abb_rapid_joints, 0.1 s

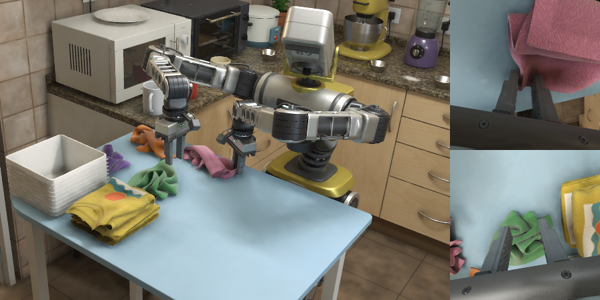R joints 111 39 -97 96 -73 95 -35, 450 -165 151, -1 0 -100, 100 4 -1, 36. L joints 101 -18 -100 109 -84 71 100, 174 -140 15, -3 -6 -100, -42 -91 6, 18. Torso joints 394. Base. Camera 1507 774 906, -72 -52 -46, -61 79 6
T_ROB_R: MoveAbsJ [111.1,38.9,-97.4,96.1,-72.9,94.5,-35.3], vmax, fine, tool0;
T_ROB_R: g_MoveTo 35.9;
T_ROB_L: MoveAbsJ [101.4,-18.0,-99.5,108.7,-84.4,70.8,100.3], vmax, fine, tool0;
T_ROB_L: g_MoveTo 18.3;
Set_torso [393.5];
Set_base [0.0,0.0,0.0];

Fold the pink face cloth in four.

T_ROB_R: MoveAbsJ [111.1,39.0,-97.4,96.1,-72.9,94.5,-35.3], vmax, fine, tool0;
T_ROB_L: MoveAbsJ [101.1,-18.6,-99.8,108.3,-84.6,70.6,100.5], vmax, fine, tool0;
T_ROB_L: g_MoveTo 15.9;
Set_base [0.1,0.0,0.0];
